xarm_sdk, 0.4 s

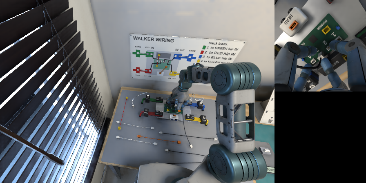R 570 15 92, 0 1 -100, 100 5 0, 18, tips 0 -24 157, 41 0 160, 0 13 154, -41 0 159. Base. Camera 16 178 804, 65 13 -75, 19 -98 0
arm.set_servo_cartesian([570.4, 15.1, 91.6, -179.9, -0.4, 93.1])
arm.set_gripper_position(97)
arm.move_thumb(0.0, -24.0, 156.9)
arm.move_index(40.9, 0.0, 160.0)
arm.move_middle(0.0, 13.3, 153.9)
arm.move_ring(-41.1, 0.0, 158.8)
base.move(0.0, 0.0, 0.0)

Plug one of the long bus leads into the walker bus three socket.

arm.set_servo_cartesian([572.5, 14.3, 114.3, -180.0, -0.2, 93.0])
arm.set_gripper_position(152)
arm.move_index(39.8, 0.0, 160.2)
arm.move_middle(0.0, 23.3, 158.9)
arm.move_ring(-41.2, 0.0, 158.7)
base.move(0.1, 0.0, 0.0)
